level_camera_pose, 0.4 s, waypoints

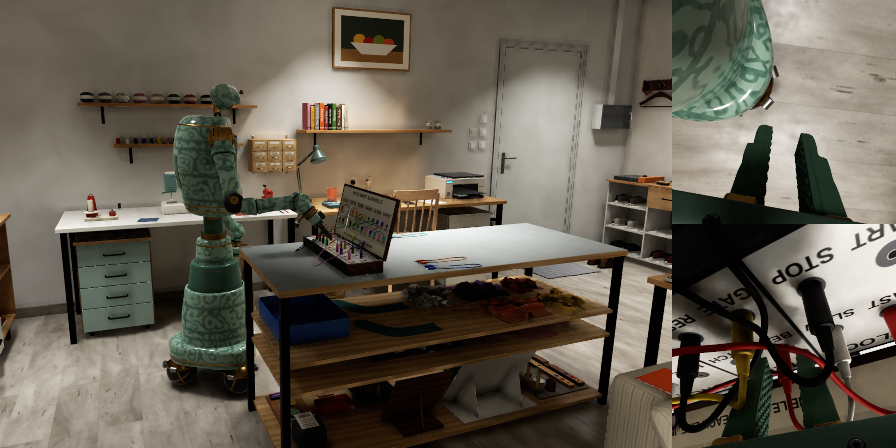R -28 535 2365, 63 77 7, -12 1 99, 21. L -594 850 2931, -18 98 -5, -28 0 96, 20. Base. Camera 1404, 0 20 98, 100 -1 0
R493634841563577507488501599021 L351712983482598495472500596020 B500500500

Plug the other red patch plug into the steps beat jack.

R492633841564577507488501599023 L351713983
